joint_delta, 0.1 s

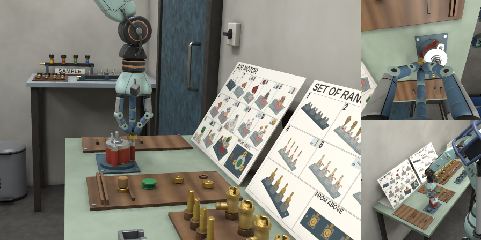R joints -4 15 118 -1 39 -139, 402 28 96, 0 0 -100, -80 60 0, 7, tips 0 -12 147, 10 6 146, -10 6 147. Torso joints 277. Base. Camera 225 -1052 364, 27 94 -22, 96 -26 4

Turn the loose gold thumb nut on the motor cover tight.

R500502500500499254501t500500501i500500500m500500500 B500500500
